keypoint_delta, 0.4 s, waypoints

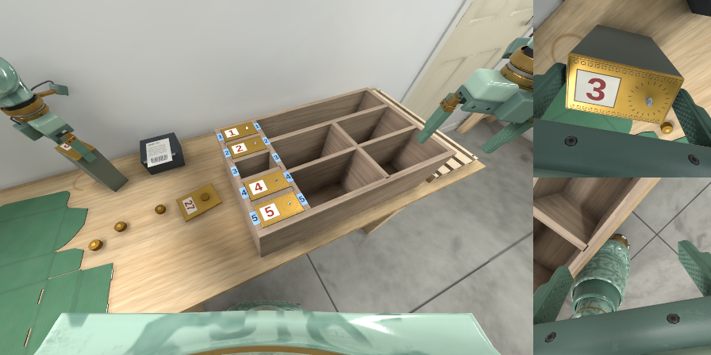R 372 262 275, -1 100 0, 98 1 -21, 110. L -538 393 376, 1 100 0, 89 -1 -45, 110. Base. Head 0 54. Camera 545, 0 81 58, 100 0 0

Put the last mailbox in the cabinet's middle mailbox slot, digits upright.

R500500500 L500500500465500518536500482
